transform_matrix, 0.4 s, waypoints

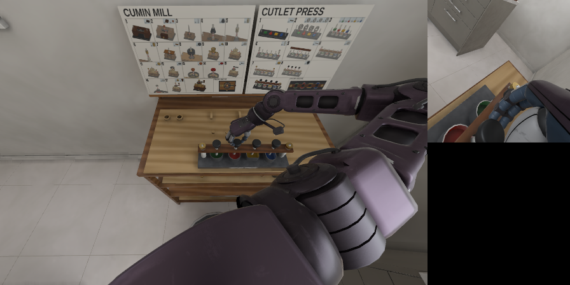R 326 -265 146, 0 0 -100, 33 94 0, 24, tips 12 19 104, 20 56 105, 5 57 105, -9 35 47, -18 35 43. Base. Head -30 57. Camera 110 -38 610, 47 -27 -84, -50 -87 0
matrix: -0.943 0.333 -0.002 0.326 0.333 0.943 0.000 -0.265 0.002 -0.001 -1.000 0.146; gripper: 0.024; thumb: 0.012 0.019 0.104; index: 0.020 0.056 0.105; middle: 0.005 0.057 0.105; ring: -0.009 0.035 0.047; little: -0.018 0.035 0.043
base: 0.000 0.000 0.000
head: -0.520 0.999

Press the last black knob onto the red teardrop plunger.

matrix: -0.943 0.333 0.000 0.326 0.333 0.943 -0.001 -0.265 -0.001 -0.001 -1.000 0.144; gripper: 0.010; thumb: 0.014 0.034 0.100; index: 0.019 0.050 0.103; middle: 0.005 0.050 0.102
